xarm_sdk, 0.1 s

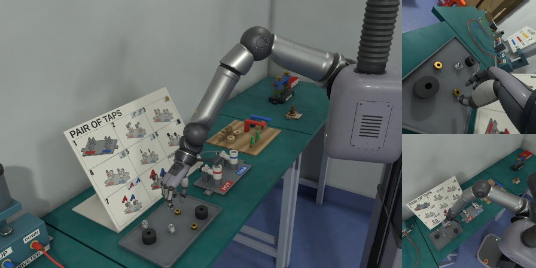R 506 108 42, 0 0 -100, 48 88 0, 15, tips 12 20 104, 13 58 106, 6 37 62, -8 34 56. Base. Camera 228 861 639, 23 -87 -43, -97 -25 -3
arm.set_servo_cartesian([505.5, 107.7, 42.4, 180.0, 0.1, 151.3])
arm.set_gripper_position(157)
arm.move_thumb(12.4, 20.1, 104.5)
arm.move_index(12.9, 58.4, 105.6)
arm.move_middle(5.5, 36.9, 62.3)
arm.move_ring(-8.2, 33.6, 55.6)
base.move(0.0, 0.0, 0.0)

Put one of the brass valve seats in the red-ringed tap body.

arm.set_servo_cartesian([506.8, 107.5, 22.3, 180.0, 0.1, 151.2])
arm.move_thumb(12.4, 20.4, 104.5)
arm.move_ring(-8.2, 33.6, 55.7)
base.move(-0.1, -0.1, 0.0)
